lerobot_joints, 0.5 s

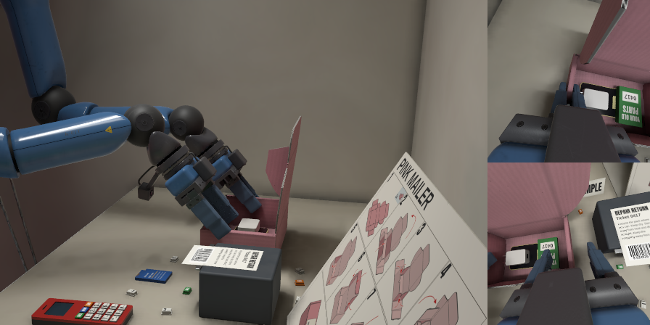R joints -21 2 99 -19 -63 29, 573 -92 884, 66 -5 -75, -8 -100 0, 70. L joints -13 6 89 -7 -53 10, 614 116 854, 67 -6 -74, -8 -100 0, 13. Torso joints 724. Base. Camera 663 -1057 1233, -6 97 -24, 100 7 3
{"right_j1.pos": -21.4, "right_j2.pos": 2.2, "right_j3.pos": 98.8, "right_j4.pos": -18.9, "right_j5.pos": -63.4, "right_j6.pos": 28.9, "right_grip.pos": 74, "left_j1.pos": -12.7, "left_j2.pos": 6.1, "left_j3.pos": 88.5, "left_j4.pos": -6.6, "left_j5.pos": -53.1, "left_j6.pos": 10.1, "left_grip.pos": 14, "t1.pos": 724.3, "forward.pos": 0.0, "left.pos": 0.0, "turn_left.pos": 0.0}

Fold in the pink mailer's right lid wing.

{"right_j1.pos": -7.5, "right_j2.pos": 4.1, "right_j3.pos": 104.9, "right_j4.pos": 6.4, "right_j5.pos": -65.6, "right_j6.pos": -8.1, "right_grip.pos": 74, "left_j1.pos": -12.7, "left_j2.pos": 6.2, "left_j3.pos": 87.7, "left_j4.pos": -6.8, "left_j5.pos": -52.4, "left_j6.pos": 10.2, "left_grip.pos": 7, "t1.pos": 724.2, "forward.pos": -0.1, "left.pos": 0.0, "turn_left.pos": 0.0}
